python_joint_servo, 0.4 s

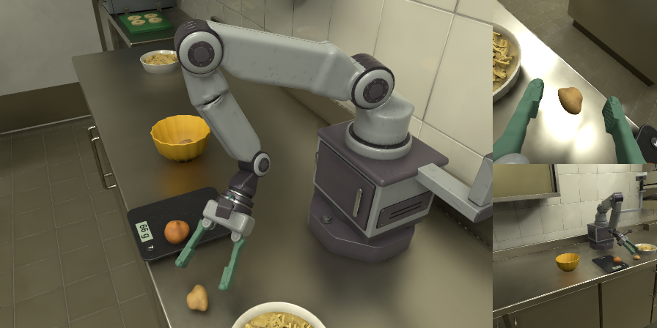R joints 13 69 139 145 72 -21, 384 30 71, 66 40 -63, 53 -85 1, 80. Camera 519 482 643, -35 -73 -58, -90 44 0
arm.servo_j([0.232, 1.196, 2.422, 2.532, 1.254, -0.366])
arm.gripper.move(0.080)

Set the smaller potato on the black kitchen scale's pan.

arm.servo_j([0.185, 1.325, 2.236, 2.521, 1.205, -0.322])
